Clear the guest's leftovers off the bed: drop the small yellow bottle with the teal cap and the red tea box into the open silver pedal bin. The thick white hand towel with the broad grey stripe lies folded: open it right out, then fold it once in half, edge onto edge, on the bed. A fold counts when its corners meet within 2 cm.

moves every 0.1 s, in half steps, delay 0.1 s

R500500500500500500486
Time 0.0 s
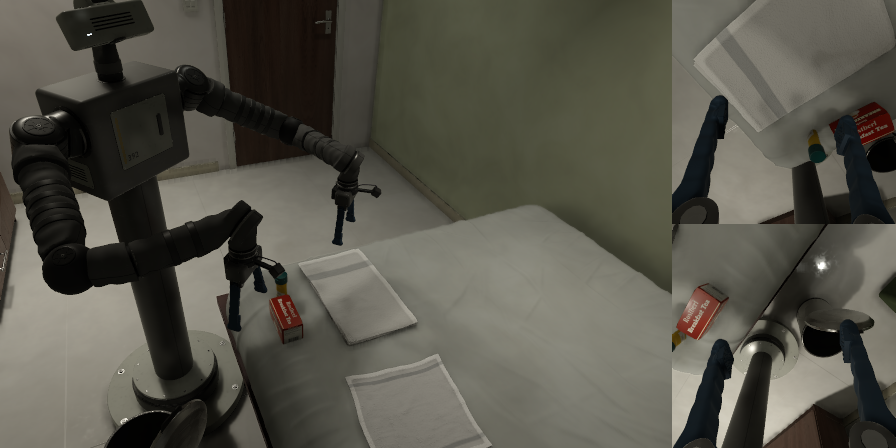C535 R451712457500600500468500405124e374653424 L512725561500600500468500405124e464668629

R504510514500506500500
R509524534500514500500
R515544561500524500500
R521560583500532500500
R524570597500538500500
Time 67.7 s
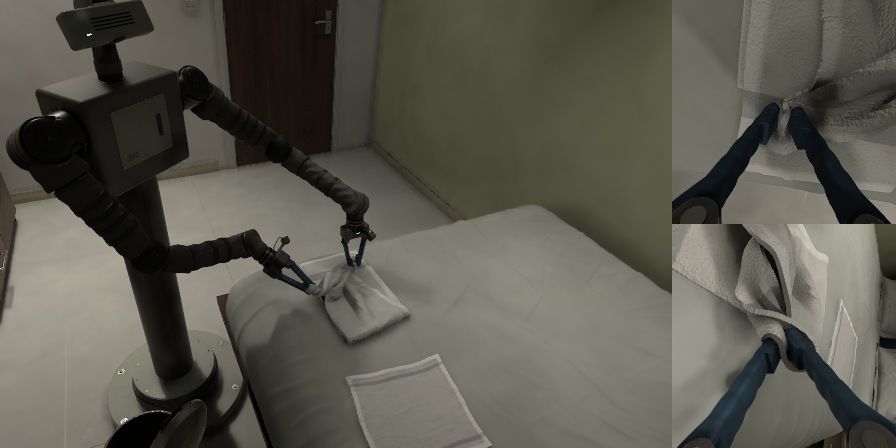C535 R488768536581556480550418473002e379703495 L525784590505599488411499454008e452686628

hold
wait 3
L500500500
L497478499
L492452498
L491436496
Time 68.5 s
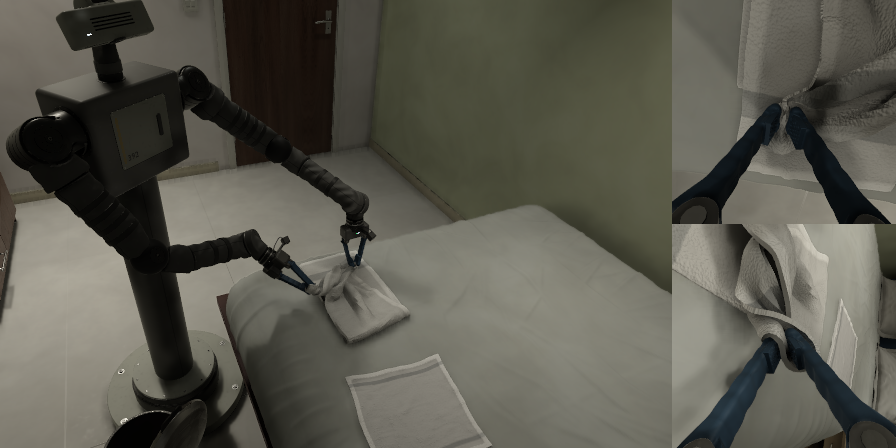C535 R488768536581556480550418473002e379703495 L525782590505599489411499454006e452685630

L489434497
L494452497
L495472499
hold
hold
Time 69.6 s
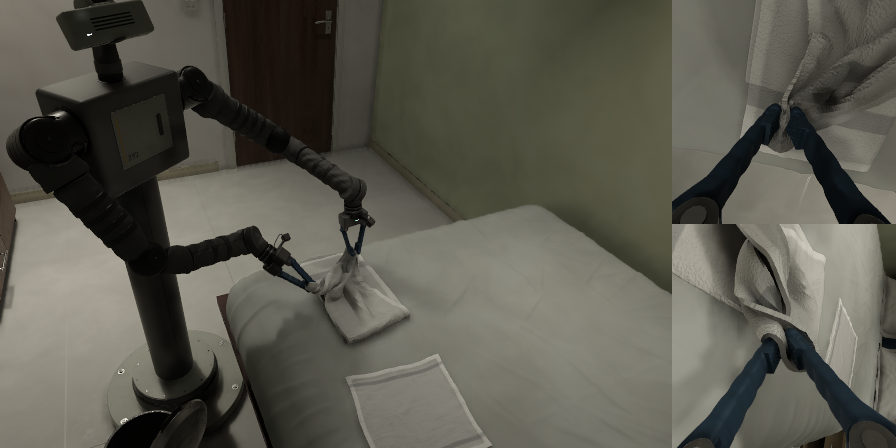C535 R489761534579559482554420472002e379703489 L526766588513598488414505449006e450681642

R503380461507498517500 L531376482491478466500
R503376459507496517500 L531372482491478466500
R503376461508496518500 L531370482492478463500
R504374460507496517500e519476461 L532370483493476465500
R504374463507498517500e525474471 L530370484493478465500
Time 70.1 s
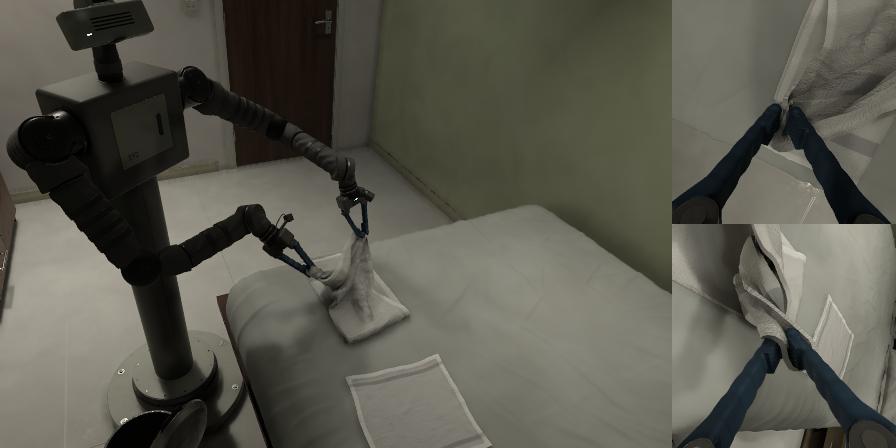C535 R489739527572568487562428469002e380700480 L531743585535593487424520438006e449675651

R505374462506498515500 L532368483492478467500
R507374464506498515500 L530368484493480469500
R509372467507498512500 L530368485493482472500
R510370469 L530366485495486475500e514486496
R512366470501498502500 L530364485496490477500
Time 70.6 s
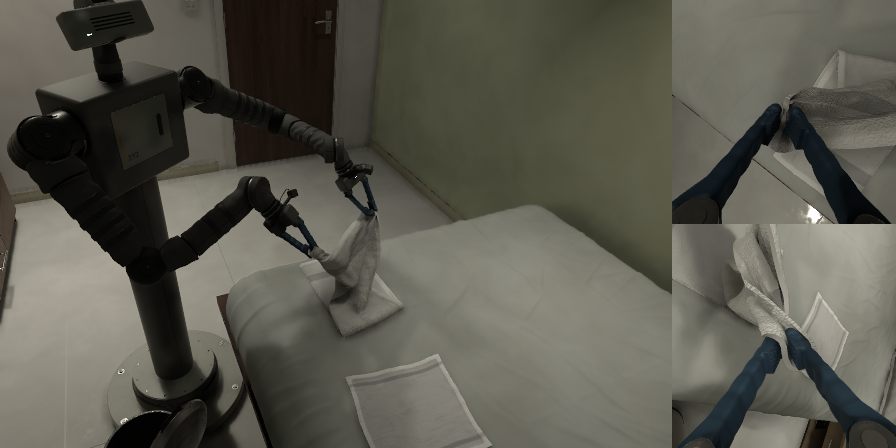C535 R490712519565575492569436467002e387693476 L538715582557581489441532426006e450670655

R515362470497500495500 L530360485495494480500
R518358471494500490500 L530358485495496480500
R520356472493500488500e546452499 L531356486494498482500
R522354473492500486500e548446499 L531354486495500484500
R522354473492500486500e549442501 L530354485496500486500
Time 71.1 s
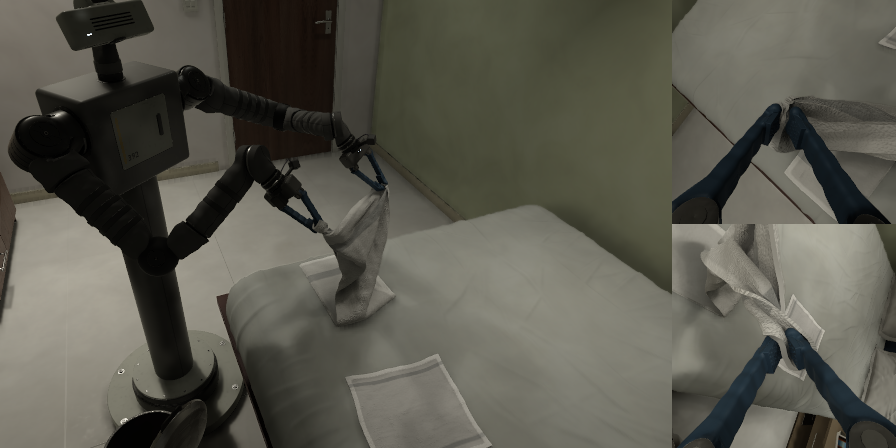C535 R493687514569572491567432469002e394687476 L543689579567574488447536424006e454666653

R523354475494500485500e549440504 L530354485496500486500
R521352476495500487500e550436506 L529354486496500486500
R521354476495502487500 L529354486496500486500
R521354476495502487500 L529354486496500486500
R523354475492502486500 L530354487498500485500
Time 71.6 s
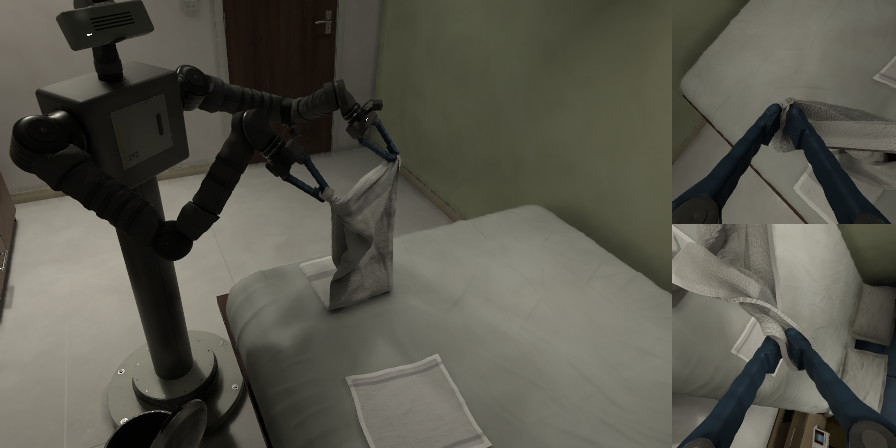C535 R498655509575565488560425472002e406672477 L549658576573566486450539423006e463657646

R523354475492500486500 L531354486497500483500
R523352475494500485500 L530354487497500483500
R521352476495500487500 L529354486495500484500
R521352476495500487500 L529354486496500486500
R521352476494500485500 L529354486496500486500
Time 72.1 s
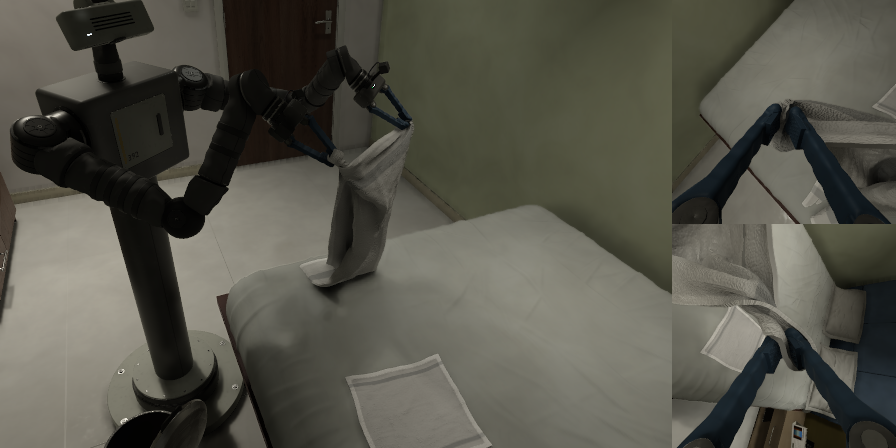C535 R502629505580558485554420475002e413659478 L555632573579559485453542422006e469649638

R521352476494500485500 L529354486495500484500
R521354476494500485500 L529352486495500484500
R520354474494500485500 L530352487495498484500
R520352474494500485500 L530354487497500483500
R520352474494500485500 L530354487497500483500
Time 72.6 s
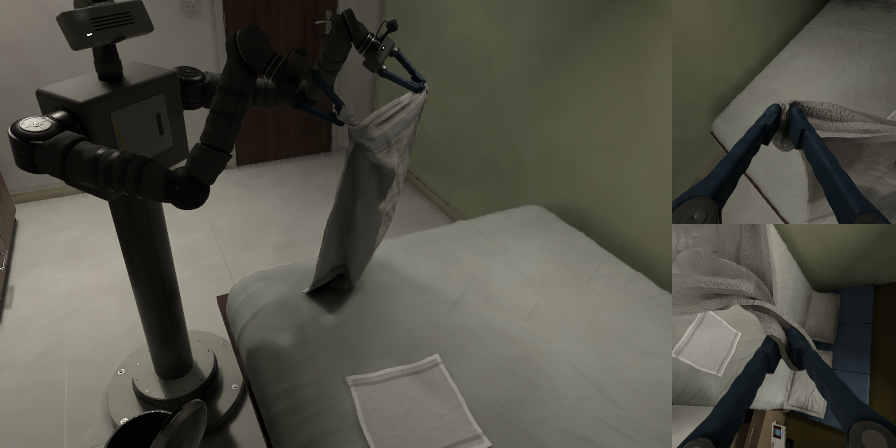C535 R507600500584551483547415478002e418638477 L561603570584552483457543421006e475635627

R521358476494500485500 L528360488498500485500
R519368477494500485500 L526368489496498486500
R516390479 L522392490497498488500
R510414482497502490500 L517418493
R506446487 L510450497
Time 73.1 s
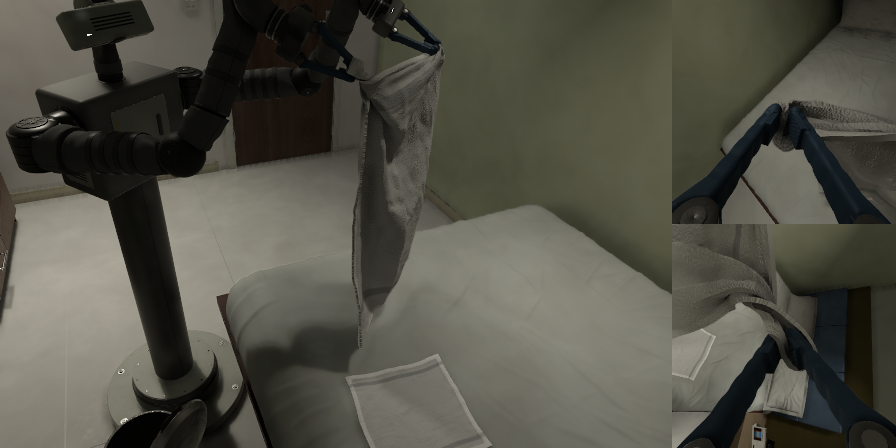C535 R511574496588544482540411481002e418617477 L566578568588544482460545420006e478619616

L504474500500500496500
R500492496498500497500
hold
hold
hold
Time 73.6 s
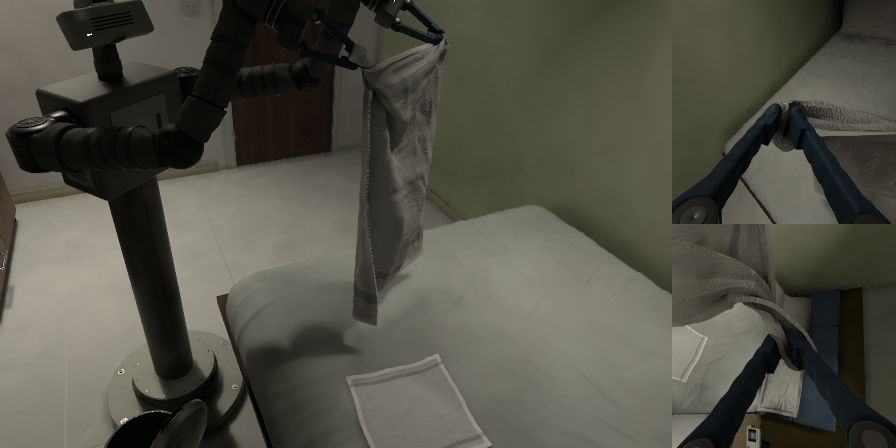C535 R511569495589541481538409482002e418612477 L566573567588543481461546420006e478615613

L501502502501498497490
hold
L501504502
L501504502500500500500
hold
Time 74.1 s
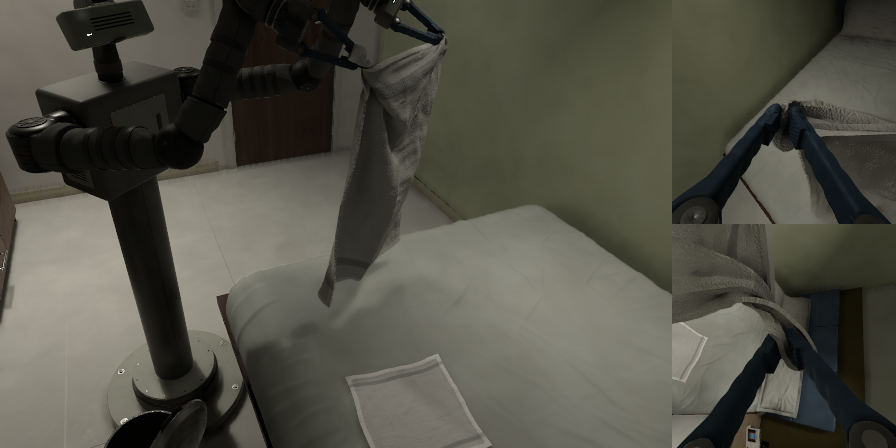C535 R511569495589541481538409482002e418612477 L566573567589542482462546420005e478615613

hold
hold
hold
hold
hold
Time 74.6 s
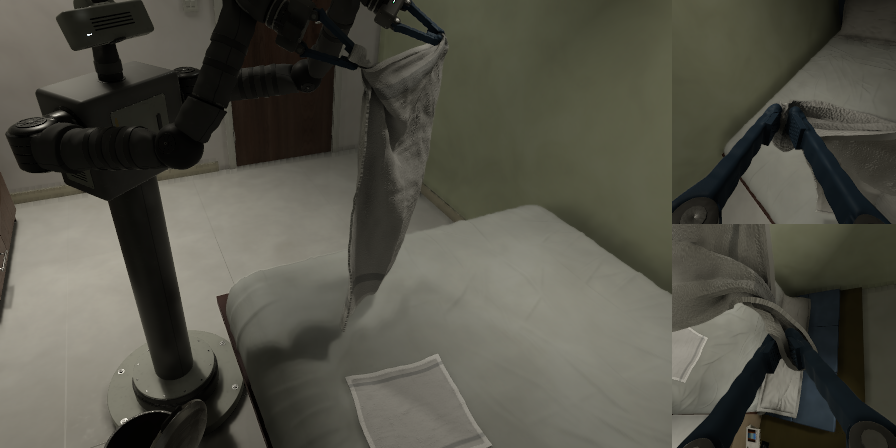C535 R511569495589541481538409482002e418612477 L566573567589542481461546420005e478615613

hold
hold
hold
hold
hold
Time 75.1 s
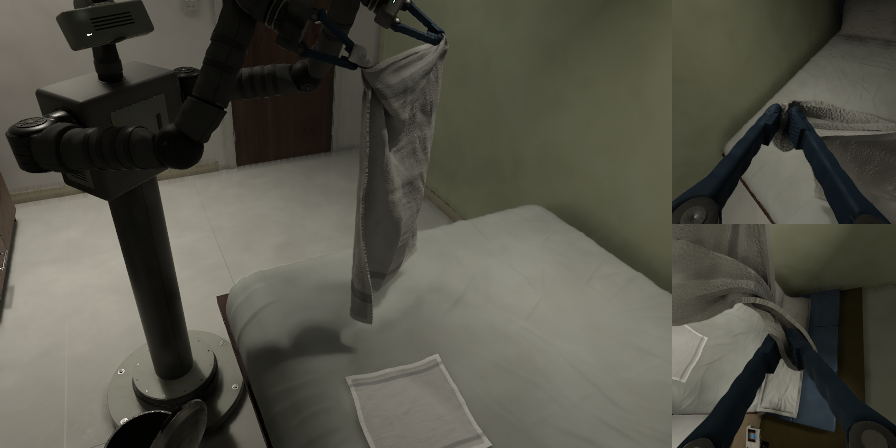C535 R511569495589541481538409482002e418612477 L566573567589542481461546420005e478615613

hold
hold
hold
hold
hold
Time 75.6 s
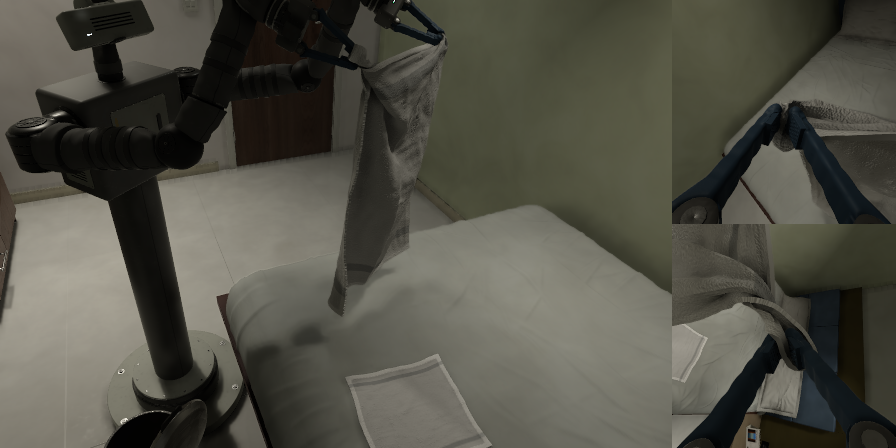C535 R511569495589541481538409482002e418612477 L566573567589542481461546420005e478615613

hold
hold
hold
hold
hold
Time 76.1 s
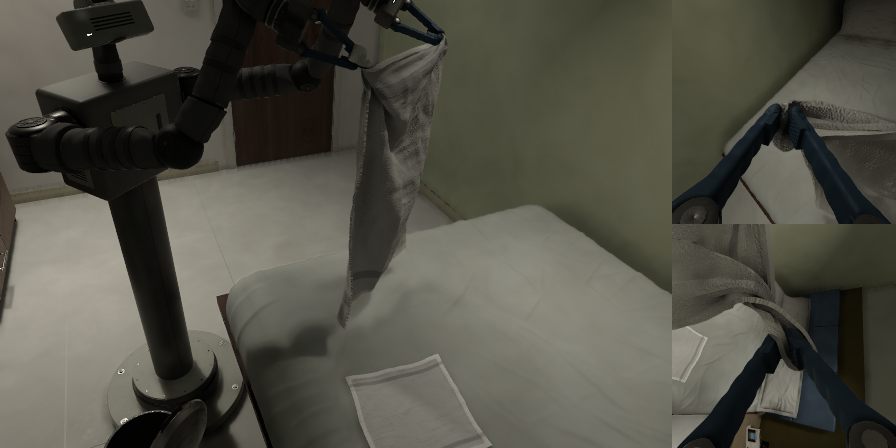C535 R511569495589541481538409482002e418612477 L566573567589542481461546420005e478615613

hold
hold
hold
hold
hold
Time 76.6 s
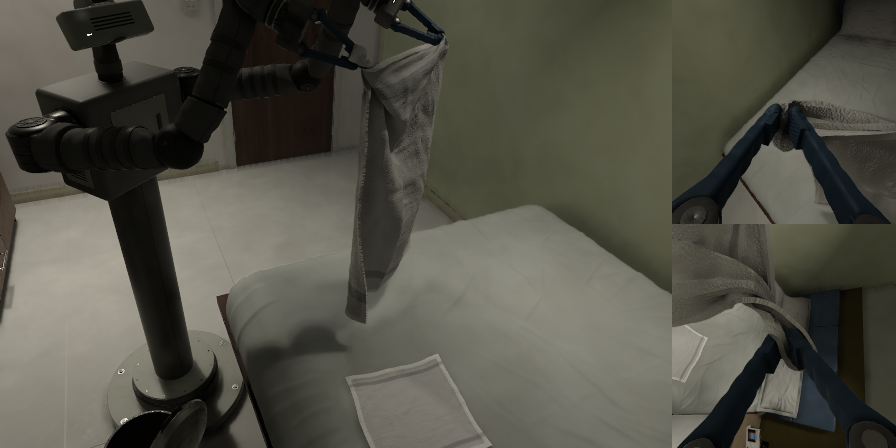C535 R511569495589541481538409482002e418612477 L566573567589542481461546420005e478615613

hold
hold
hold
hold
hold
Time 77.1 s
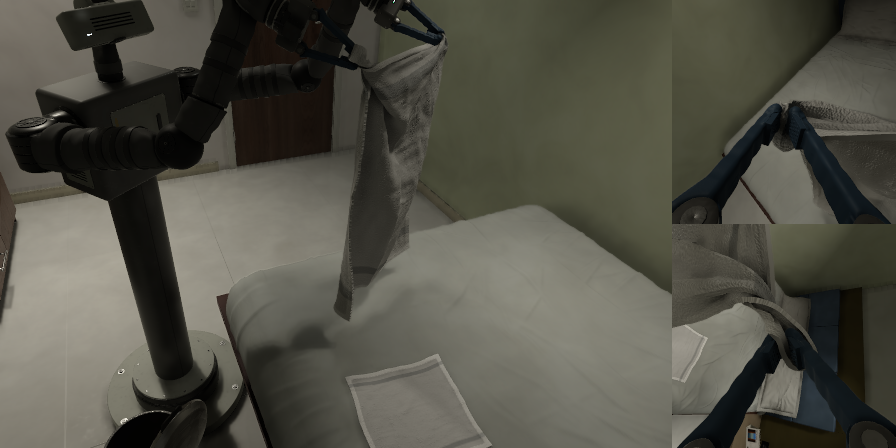C535 R511569495589541481538409482002e418612477 L566573567589542481461546420005e478615613

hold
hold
E505490
E516465
E532432
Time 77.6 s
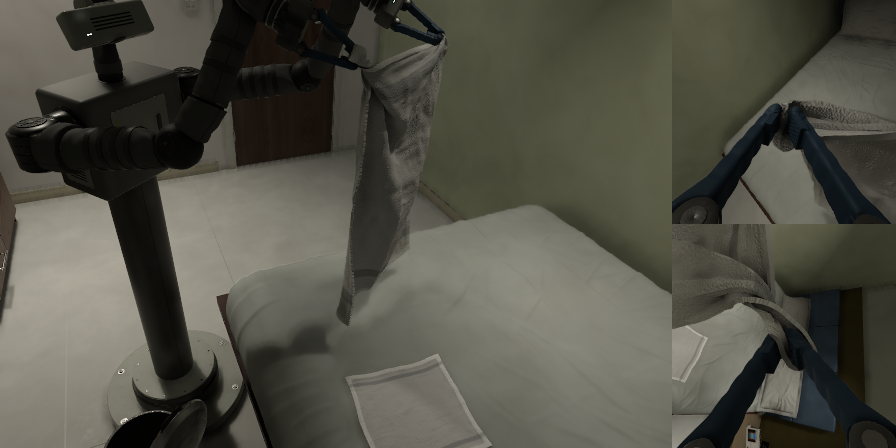C535 R511569495589541481538409482002e418612477 L566573567589542481461546420005e478615613

E546402
E553387
E550392
E539416
hold
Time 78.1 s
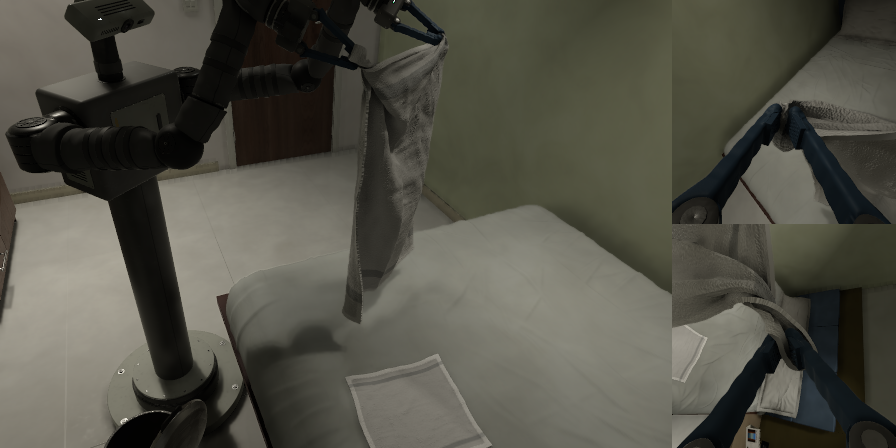C535 R511569495589541481538409482002e418612477 L566573567589542481461546420005e478615613

hold
hold
hold
hold
hold
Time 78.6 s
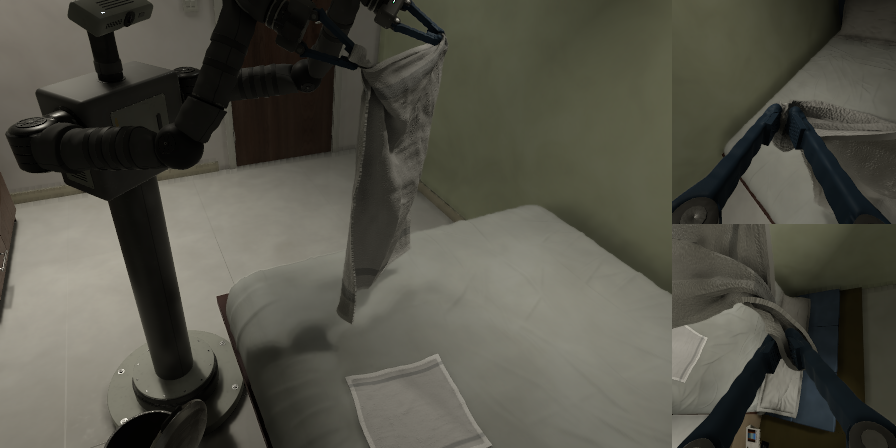C535 R511569495589541481538409482002e418612477 L566573567589542481461546420005e478615613

hold
hold
hold
hold
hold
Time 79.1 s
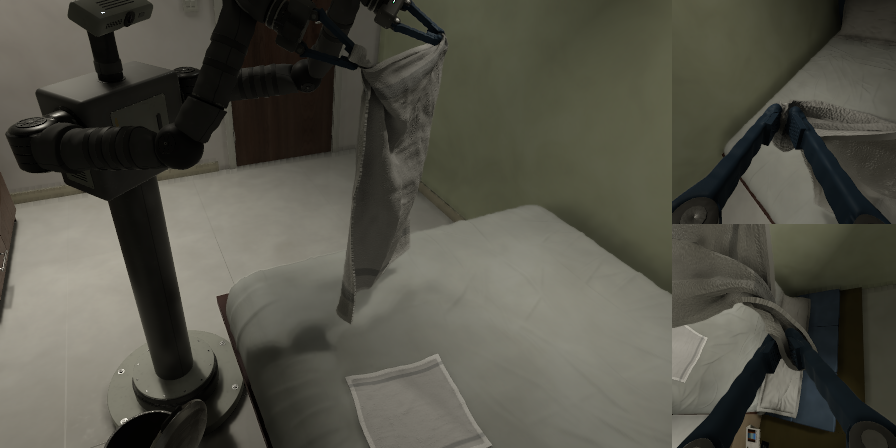C535 R511569495589541481538409482002e418612477 L566573567589542481461546420005e478615613

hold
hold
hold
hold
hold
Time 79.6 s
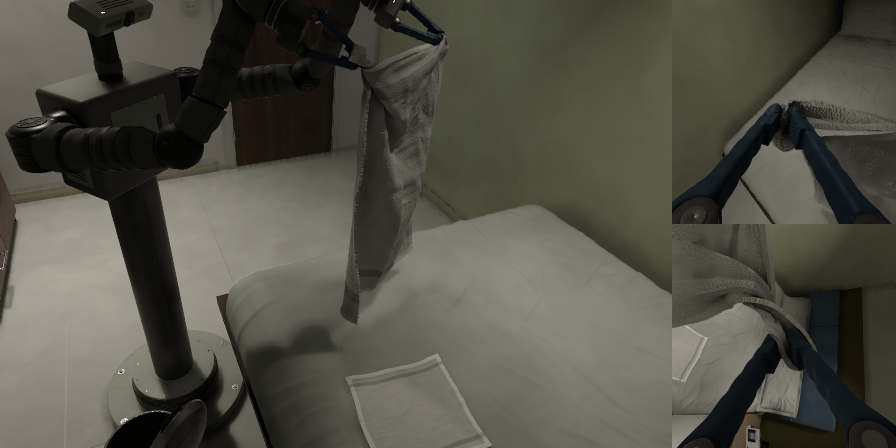C535 R511569495589541481538409482002e418612477 L566573567589542481461546420005e478615613

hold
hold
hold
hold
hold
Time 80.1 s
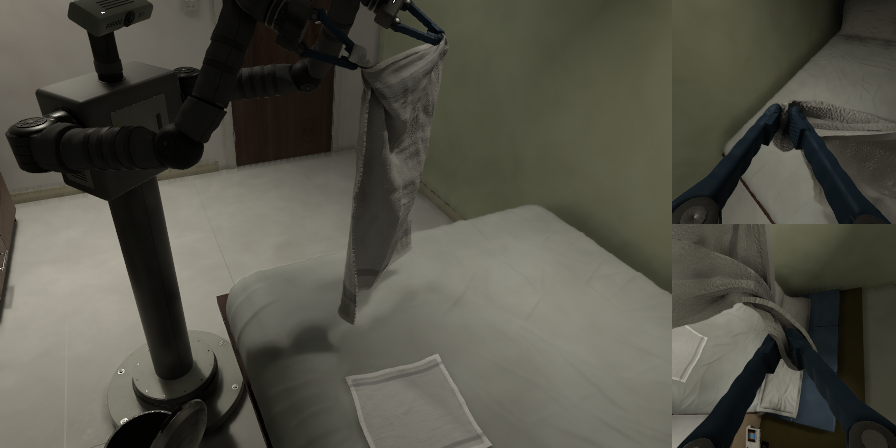C535 R511569495589541481538409482002e418612477 L566573567589542481461546420005e478615613

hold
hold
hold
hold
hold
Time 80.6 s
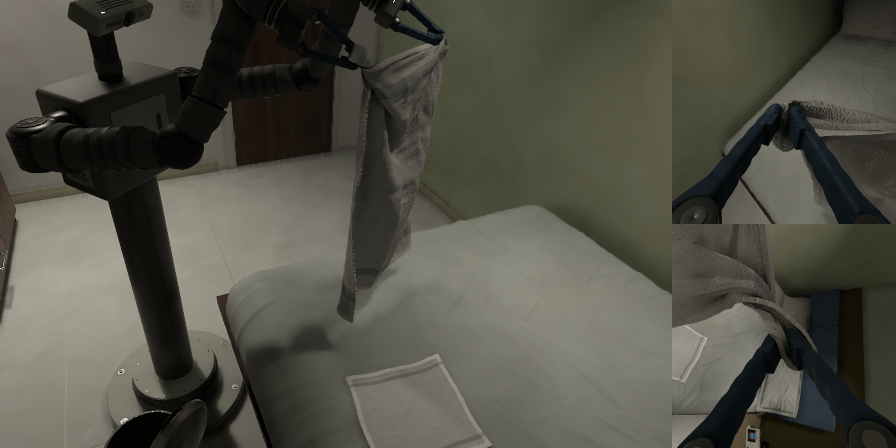C535 R511569495589541481538409482002e418612477 L566573567589542481461546420005e478615613

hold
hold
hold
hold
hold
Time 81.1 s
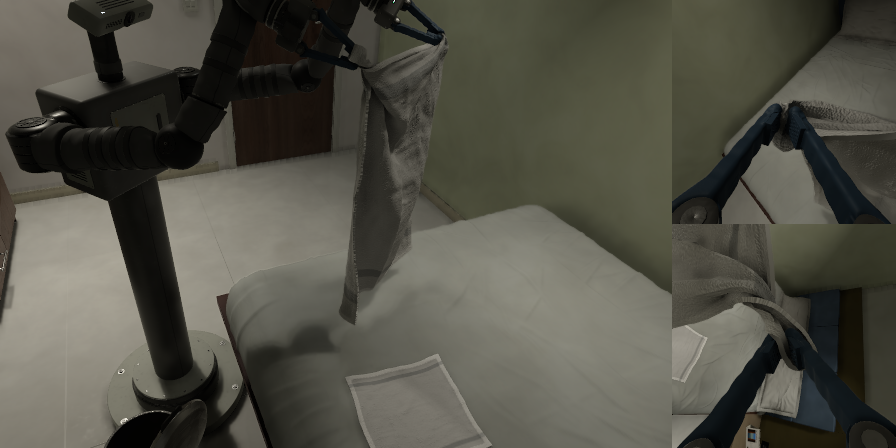C535 R511569495589541481538409482002e418612477 L566573567589542481461546420005e478615613

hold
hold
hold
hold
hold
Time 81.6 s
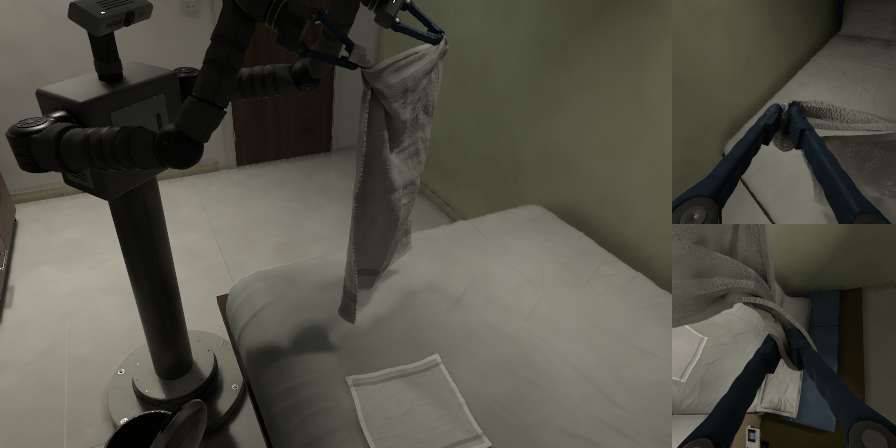C535 R511569495589541481538409482002e418612477 L566573567589542481461546420005e478615613

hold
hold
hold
R493534497510500500500 L489508496500500500500
R487570499522500499500 L477514489499500502500
R480610501535498500500 L465520484499500504500
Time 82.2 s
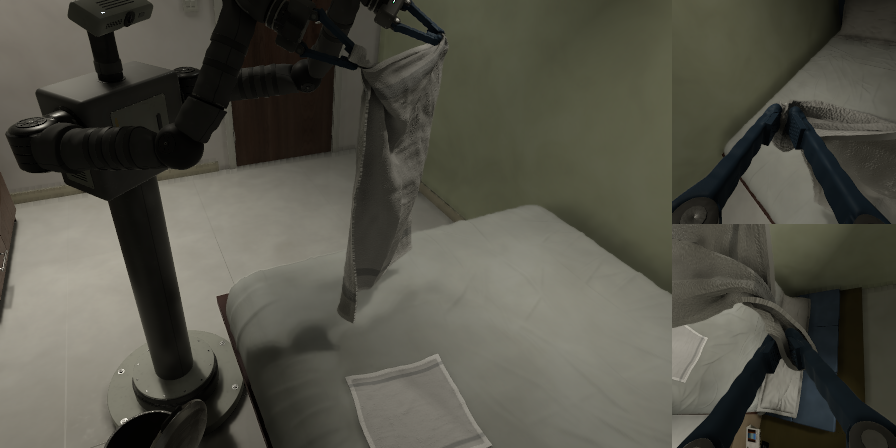C535 R510571495589541482538410480002e418616476 L566573567589542481461545420005e478616614

R476636504541498500500 L460522479497502505500
R473648506546496501500 L453524476497502507500
R471652507548496501500 L446524474498504507500
R469654507549496501500 L444526470496504507500
R469654507549496501500 L442526471496504507500
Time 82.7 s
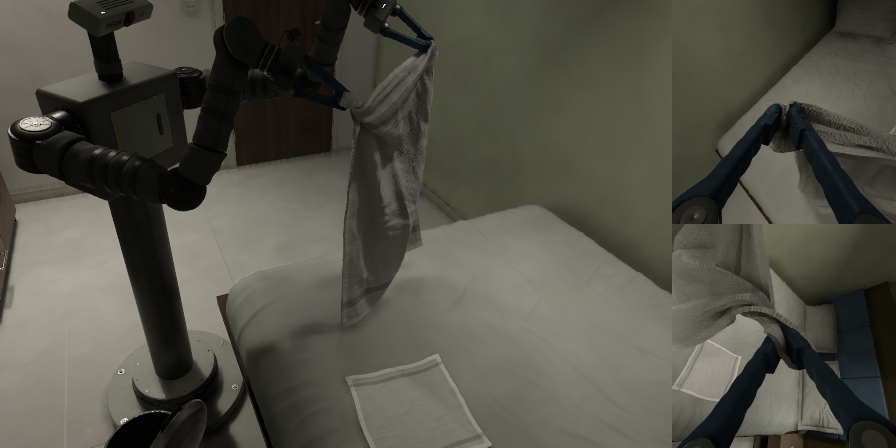C535 R506598496590543497538418457002e415646472 L557577563587545479458543420005e478620614

R469652509550496502500 L442526471496502509500
R469650509550496502500 L442526473496504509500
R473648515551494500500e424648516 L442526471496504509500
R475642523551494500500 L442526473496504509500
R481632531549494501500 L440528473496504509500
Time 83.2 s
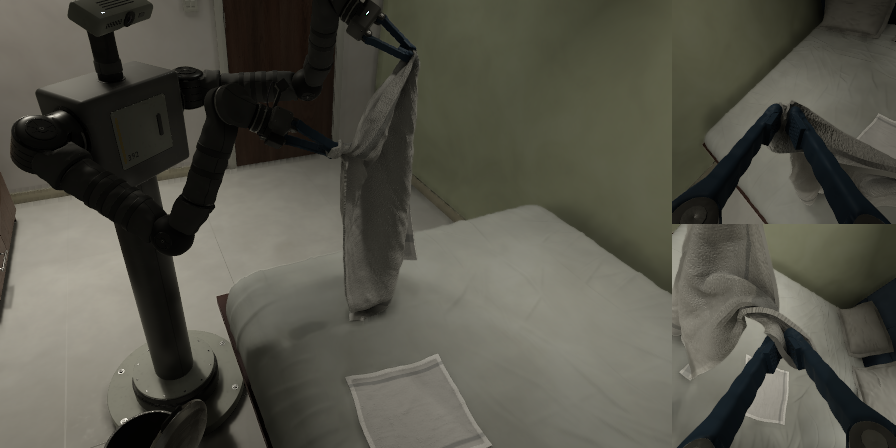C535 R500625498590542512539435435002e405670472 L547582557584548476455539420005e478622614

R486620536547496499500 L441528475496504509500
R490610545543496500500 L441528475494504510500
R496604552541498499500e429584554 L441528477494504510500
R498596560539496499500e432574561 L441528475494504510500
R502592567539496499500 L441528477494504510500
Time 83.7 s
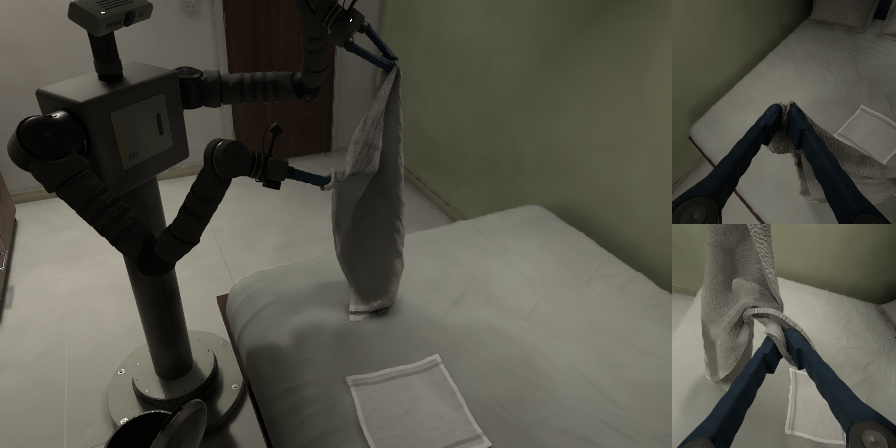C535 R498649505589535527541458419002e390692479 L535587552581552472451534420005e478623616

R505586573539496499500 L441528477494504510500
R508582576541496500500 L443526479496504509500
R511578580541496500500e446540542 L450524481496504509500
R511578580541496500500e448534531 L457520485496504509500
R509574574537498499500e453528517 L462518486496504507500
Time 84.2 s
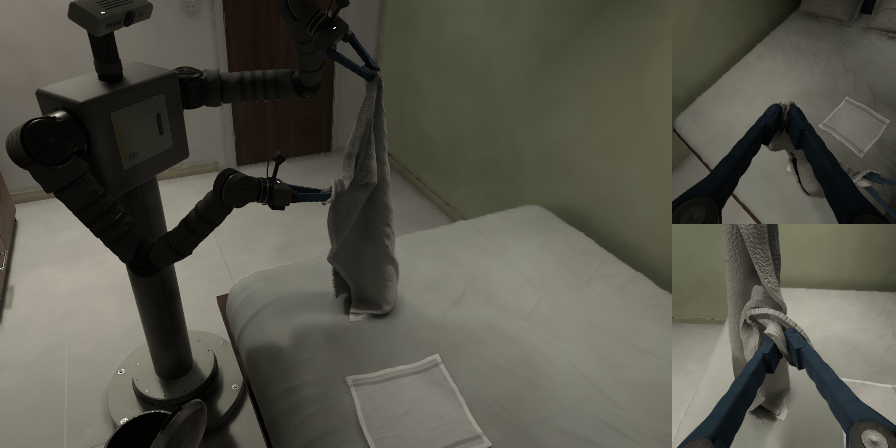C535 R499666520589526538543482412002e378703492 L524593548578555469448529420005e477622620

R508566566533498498528e461522501 L467516489
R504546544522498499500e473514492 L475510491
Re487506491 L486506495499502502500
hold
L498500500499502502500
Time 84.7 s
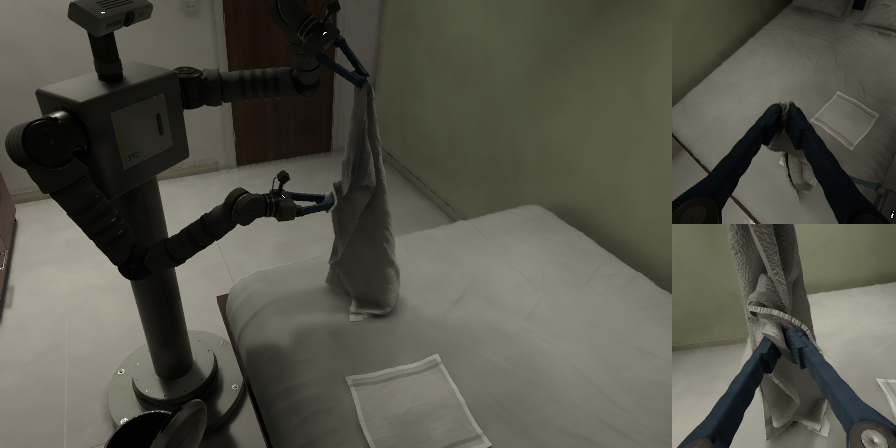C535 R500677531588517544545499410018e371707493 L518596546575557467446526420005e477621622

hold
R500500500500500500530
R500502500
hold
hold
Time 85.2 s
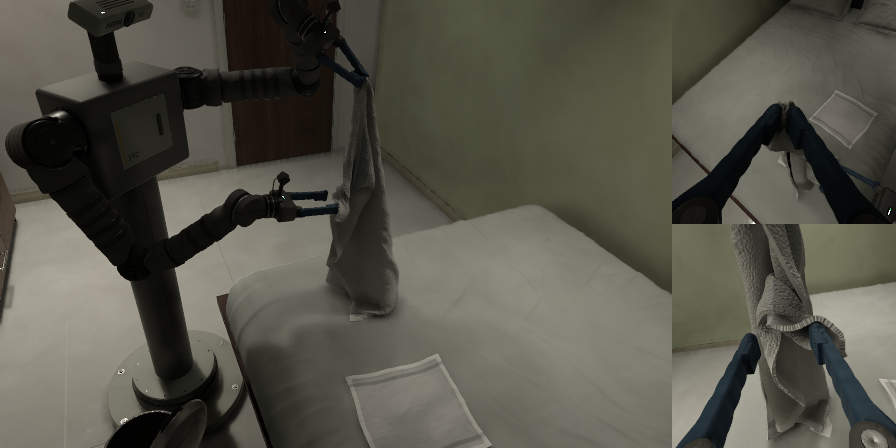C535 R500678531588517544545500411060e371708493 L518596546575557466445526421005e477621622

R496500499
R479500491
R458500481
R442502471
R435506468500500500490
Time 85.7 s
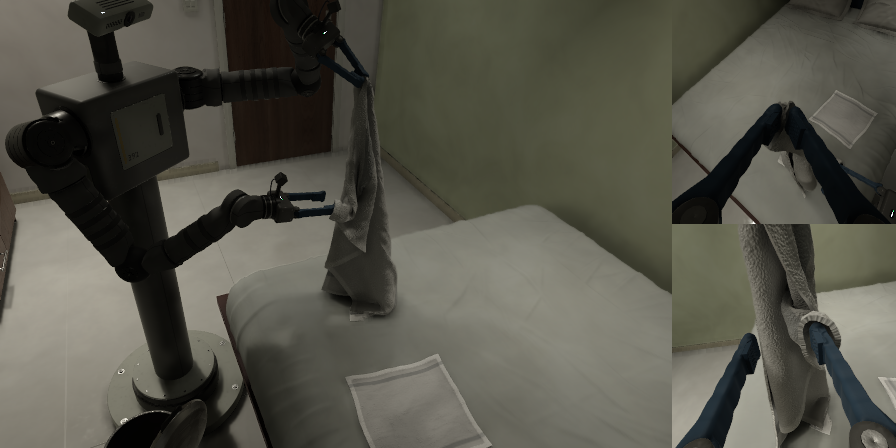C535 R498678530588517544545500411060e369709492 L518596546575557466445526421005e477621622

R437518468
R444530472
R458548477
R472562484
R484568492e455512490
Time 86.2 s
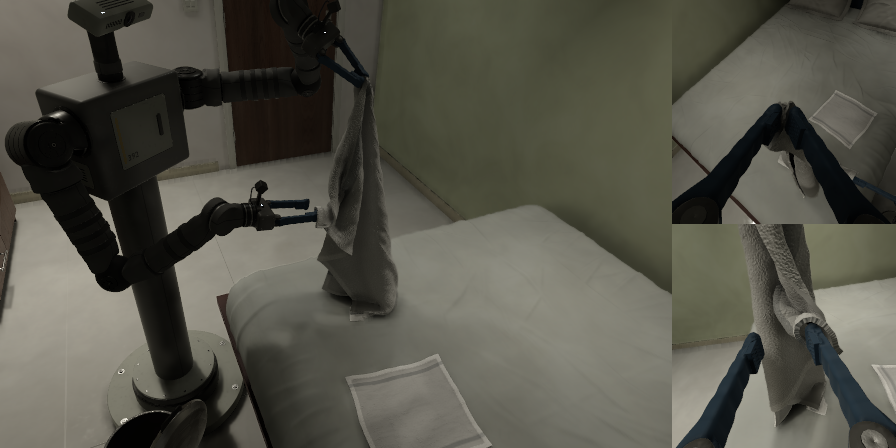C535 R486682524588517544545500410050e357713487 L518596546575557466445526421005e477621622

R489566496e462510497
R493548497 L500498500
hold
hold
hold
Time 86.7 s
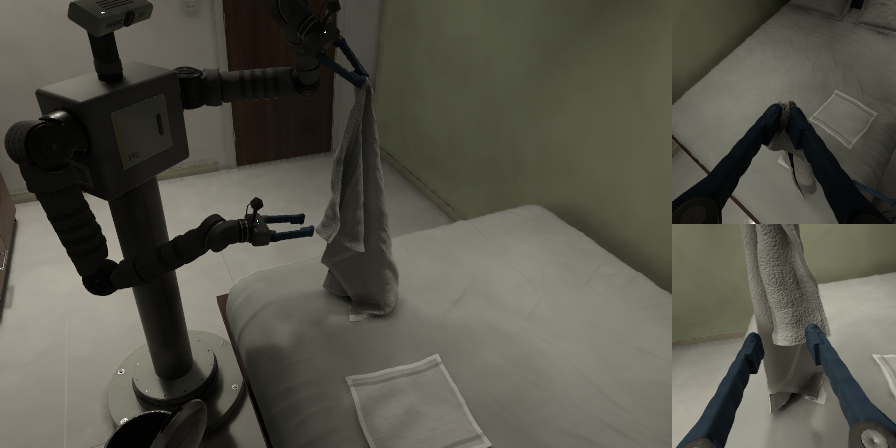C535 R484693523588517544545500411050e350714485 L518596546575557466445526421005e477621622

hold
hold
hold
hold
hold
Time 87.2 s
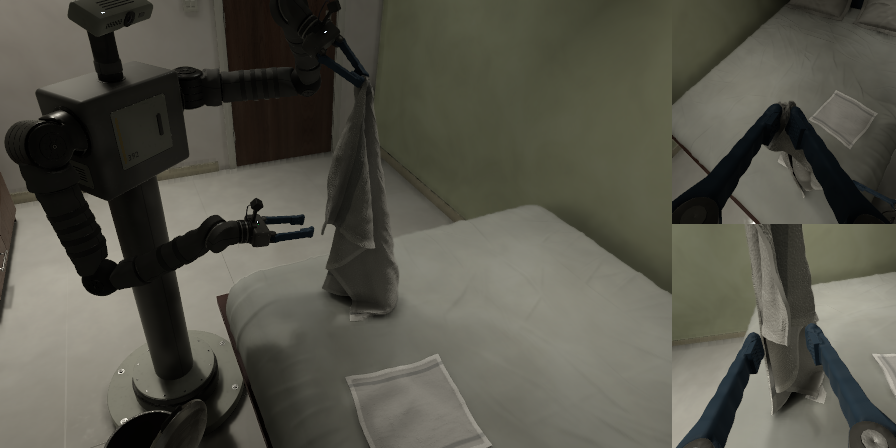C535 R484693523588517544545500411050e350714485 L518596546575557466445526421005e477621622

hold
hold
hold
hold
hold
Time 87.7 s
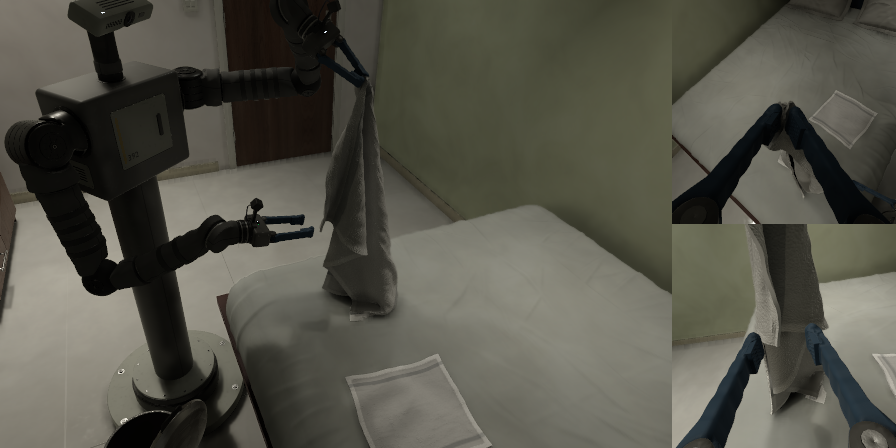C535 R484693523588517544545500411050e350714485 L518596546575557466445526421005e477621622

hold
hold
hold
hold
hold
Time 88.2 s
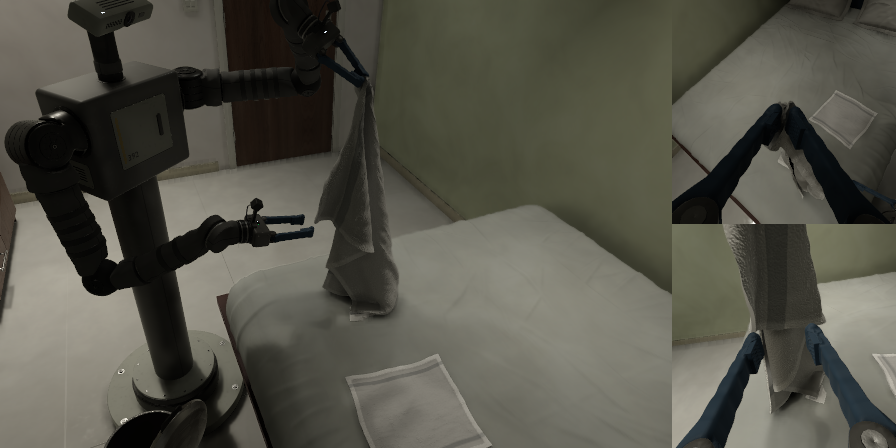C535 R484693523588517544545500411050e350714485 L518596546575557466445526421005e477621622

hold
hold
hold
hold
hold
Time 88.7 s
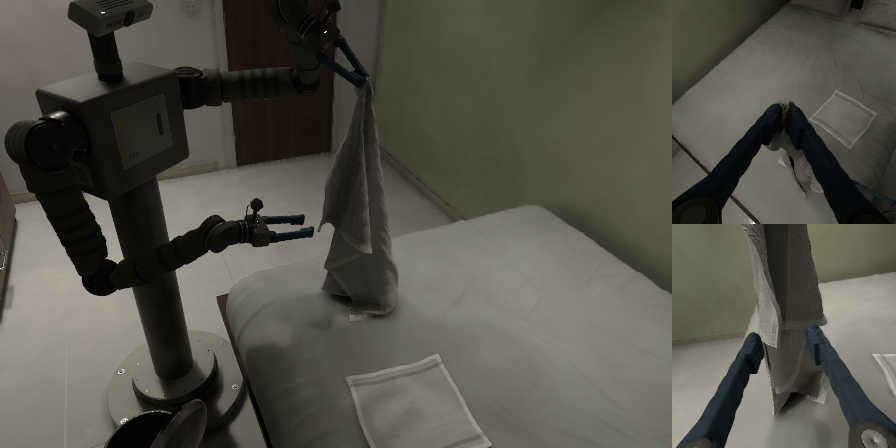C535 R484693523588517544545500411050e350714485 L518596546575557466445526421005e477621622

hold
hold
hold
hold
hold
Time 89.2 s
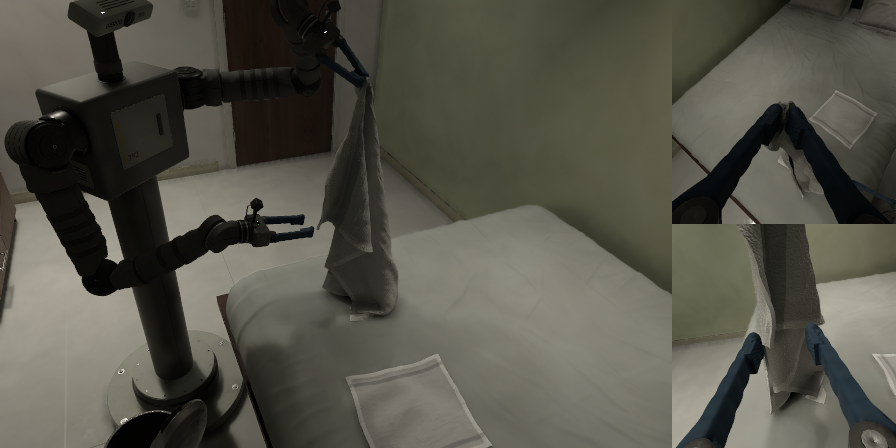C535 R484693523588517544545500411050e350714485 L518596546575557466445526421005e477621622

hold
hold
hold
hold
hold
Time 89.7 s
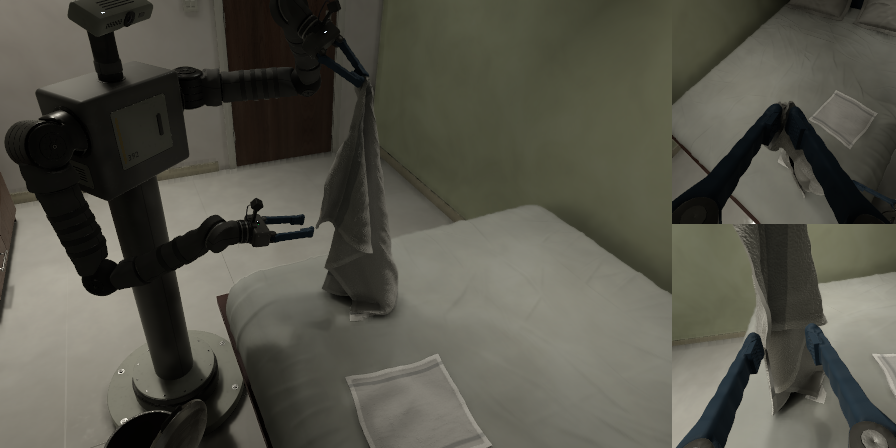C535 R484693523588517544545500411050e350714485 L518596546575557466445526421005e477621622

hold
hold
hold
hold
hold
